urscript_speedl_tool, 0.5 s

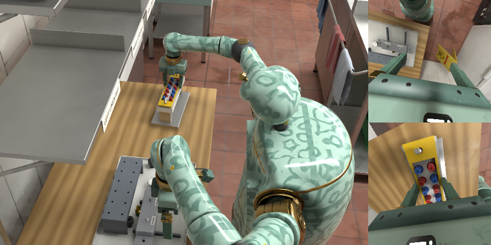R -31 1098 1505, -1 100 0, 98 1 -22, 57. L -18 869 646, 0 100 -1, -11 -1 -99, 110. Base. Camera 1221, 1 66 75, 100 -2 0

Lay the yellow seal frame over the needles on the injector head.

speedl(in_tool([0.000, -0.002, 0.002, 0.00, 0.00, 0.00]), a=5) # right
rq_move(98) # right
speedl(in_tool([0.000, 0.000, 0.000, 0.00, 0.00, 0.00]), a=5) # left
rq_move(0) # left
set_base([0.000, 0.000, 0.000])
